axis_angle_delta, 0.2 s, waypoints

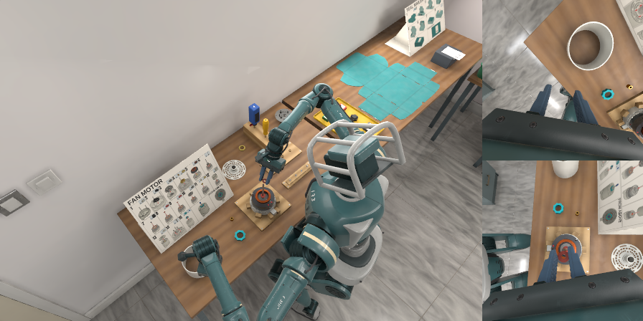R 347 7 993, 0 44 -90, 100 -1 0, 21. L 320 414 961, 0 0 -100, 39 -92 0, 43. Base. Camera -11 625 2147, 35 -46 -82, -83 -56 -4

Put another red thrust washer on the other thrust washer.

right position: 0.1 0.5 -0.2; gripper: 2.0
base: 0.0 0.0 0.0
